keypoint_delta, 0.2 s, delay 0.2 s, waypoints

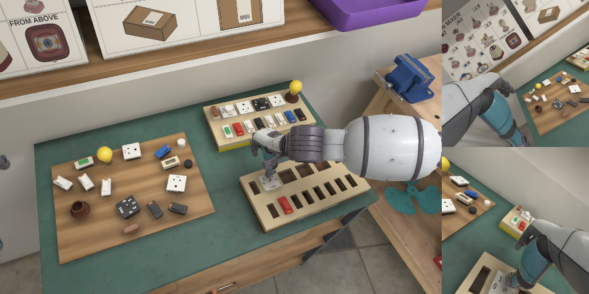R 170 793 498, 1 100 -4, -39 4 92, 41, tips 20 14 153, 22 97 155, 9 54 91. L -327 451 197, 0 100 0, 35 0 -94, 119, tips 22 14 152, 30 -130 154, 6 -130 154. Base. Camera 862, 5 82 57, 100 -5 0

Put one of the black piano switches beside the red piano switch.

R500457457474505508458492510t502501500i500504500m500500502 L501499501499500500499500500 B500500500
